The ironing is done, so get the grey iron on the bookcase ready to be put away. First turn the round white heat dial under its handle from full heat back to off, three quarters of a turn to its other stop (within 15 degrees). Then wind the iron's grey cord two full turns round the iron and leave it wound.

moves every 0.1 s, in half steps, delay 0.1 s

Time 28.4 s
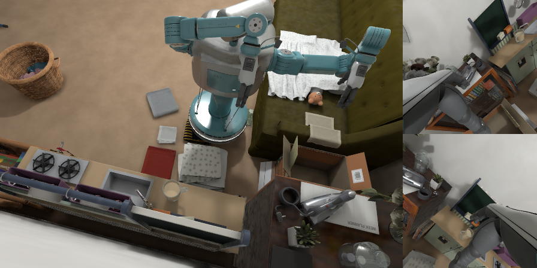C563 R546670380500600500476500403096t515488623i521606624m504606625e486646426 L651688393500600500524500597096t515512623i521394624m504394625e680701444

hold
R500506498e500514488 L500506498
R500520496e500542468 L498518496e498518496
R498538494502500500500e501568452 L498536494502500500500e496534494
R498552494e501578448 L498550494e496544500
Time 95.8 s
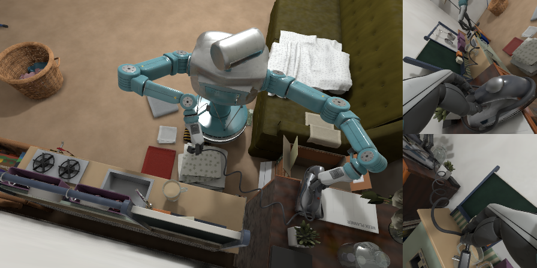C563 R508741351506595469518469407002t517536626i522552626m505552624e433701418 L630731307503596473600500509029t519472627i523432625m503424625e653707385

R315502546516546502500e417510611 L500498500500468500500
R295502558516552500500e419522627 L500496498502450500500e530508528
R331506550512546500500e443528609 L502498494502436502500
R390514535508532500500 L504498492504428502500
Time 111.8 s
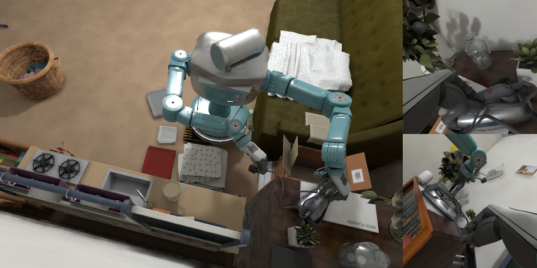C563 R580741328538574444542433439001t517536626i522553627m505552623e479719391 L636731301490598486419500558026t523471627i523432629m504428624e653701387

R574472465494492496500e580492503 L508496490490432506500
R560476471498494498500e570488507 L506498490492432502500
R548478481498494500500e556490509 L504498494492434500500t504478494i499507499
R534486486e542494506 L500498496494446500500
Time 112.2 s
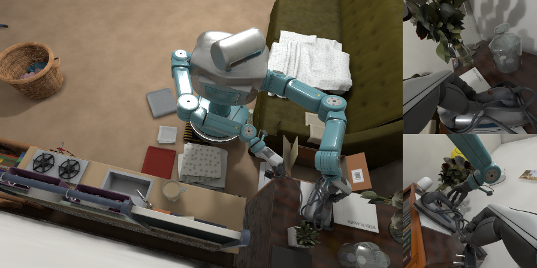C563 R594735322542571444542430443001t517536626i522553627m505552623e495718392 L638730298497597475401500514026t523471627i523432629m504428625e644698381

R524490490e530496506 L500498498496460502500
R514494496e516498504 L500498500498478500500t507478493
Re506498502 Lt510478493i499506499
R502498502500498500500 Lt512478493
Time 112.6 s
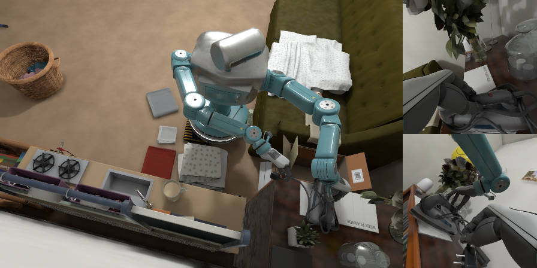C563 R599734320542571444543430443001t517536626i522553627m505552623e502717393 L639730298503596473400500490027t520472627i523433629m504427625e636698376

R500498502
hold
hold
hold
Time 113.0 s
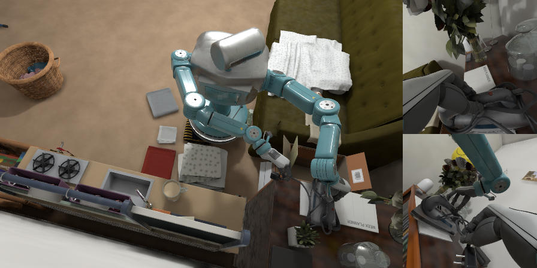C563 R599734320543571444543430444001t517536626i522553627m505552623e502716393 L639730298503596473400500490027t522472627i523433629m504427625e636698376

Lt494496497i498508497m500512500
Lt492501496i498501494m500508500
Lt491507496i499494493m500502500
Lt493511496i499483494m500494499
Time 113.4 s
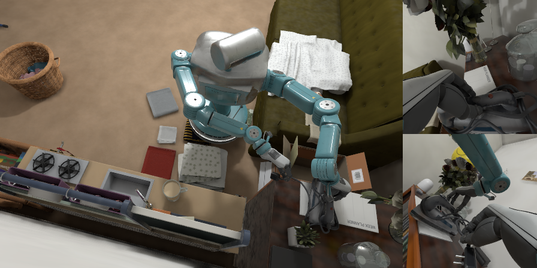C563 R599734320543571444543430444001t517536626i522553627m505552623e502716393 L639730298503596473400500490028t516476625i521436625m504431626e636698376

R500500500 Lt496511497i500485500m500492499
Lt498509498i500493502m500492499
Lt500505500i500500503m500496500
Lt502501501
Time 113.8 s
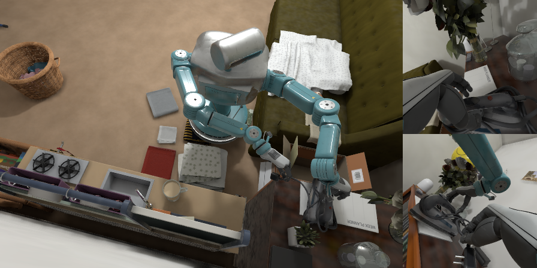C563 R599734320543571444543430444001t517536626i522553627m505552624e502716393 L639730298503596473401500490052t511488621i521420624m504422625e636698376

L500500500
Lt504498501
Lt504498501
R500496502500502498500 Lt505497502
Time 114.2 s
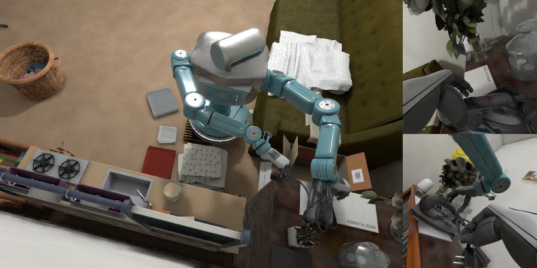C563 R599734320543571444543430444001t517536626i522553627m505552624e502716393 L639730298503596473401500490052t512488623i521421625m504422625e636698376

R500496502502506498500 L500496500500506500500
R500496500502506498500 L502482500502530500500t504498501
R502494500500506498500 L502468498504554500500t504498501
R502494502500506498500 L502460500506558500500t501499500
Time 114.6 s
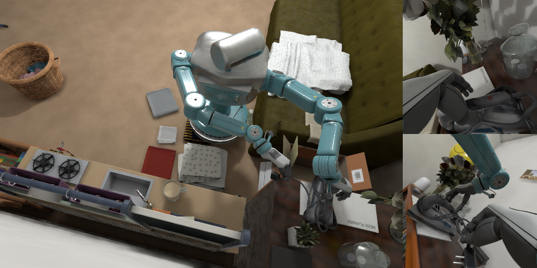C563 R599733320542571443540430441001t517536626i522553627m505552624e503716393 L639728298499596474400500504049t516486624i521421625m504422625e638697378

R500494502502506498500 L498458502504554498500t499499500
R500494502502506498500 L486462516498556492500e548504535
R500494502502506498500 L472468530492564486500t499500500
R500496502502506498500 L466472536490568482500
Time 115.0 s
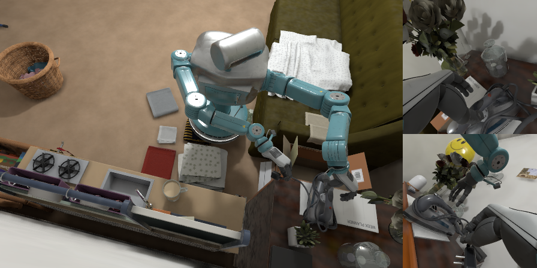C563 R599732320540571442536430439001t517536626i522553627m505552624e504716394 L636720300493597477411505546048t516484624i521421625m504422625e647696384

R500496500502506498500 L464472536488570480500
R500496500500506498500 L464472538488572482500
R500496500500504498500 L466474538490572484500
R498498502 L466482532490570484500
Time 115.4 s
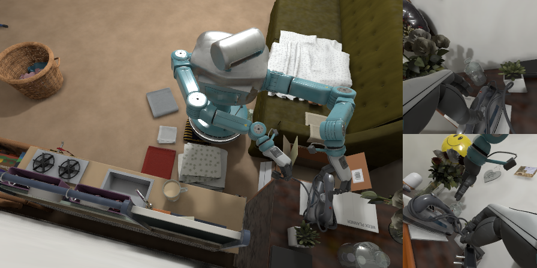C563 R599731320538571441532430437001t517536626i522553626m505552624e505716394 L628713307494596472448521583048t516485625i521421625m504422625e659700395

R498498502500502500500 L470492528488570484500
L472504522488572488500
L476512518490574490500
L476518516490574488500
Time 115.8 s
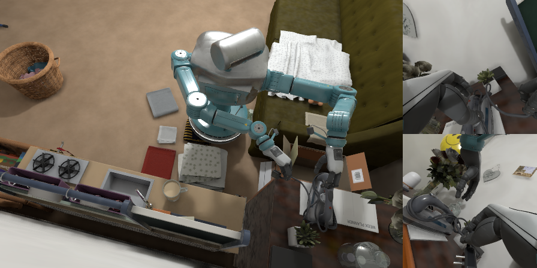C563 R598731320538571440531430436001t517536626i522553626m505552624e506716394 L622712313488594468499532595048t516485625i521421625m504422625e666707403

L476518514488572488500
L478518514490572490500
L478518514490574490500e500514492
L476518514488574488500
